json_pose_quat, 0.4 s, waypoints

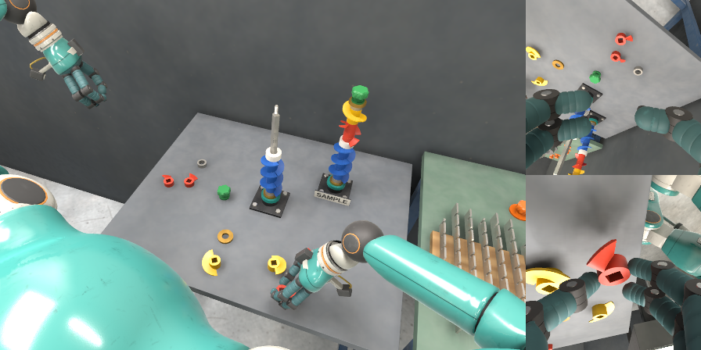R 342 -122 51, -26 46 -85, -96 -24 16, 20, tips 0 -20 145, 12 20 147, -12 15 146. L 404 419 279, 22 -45 -87, 71 69 -18, 32, tips 0 25 130, 12 -24 131, -12 -24 130. Base. Camera 16 -261 763, 59 36 -72, 55 -84 3
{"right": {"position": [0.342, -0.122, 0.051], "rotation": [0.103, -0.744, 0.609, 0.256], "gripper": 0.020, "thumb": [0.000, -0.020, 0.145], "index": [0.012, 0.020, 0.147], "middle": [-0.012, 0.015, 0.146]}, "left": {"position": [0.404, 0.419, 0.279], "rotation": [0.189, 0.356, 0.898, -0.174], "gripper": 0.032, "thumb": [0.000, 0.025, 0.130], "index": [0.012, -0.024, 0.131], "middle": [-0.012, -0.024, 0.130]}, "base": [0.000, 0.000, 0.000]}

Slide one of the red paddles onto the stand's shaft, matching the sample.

{"right": {"position": [0.384, -0.091, 0.204], "rotation": [0.140, -0.626, 0.728, 0.240], "gripper": 0.005, "thumb": [0.000, -0.017, 0.144], "index": [0.012, 0.016, 0.145]}, "left": {"gripper": 0.033}}
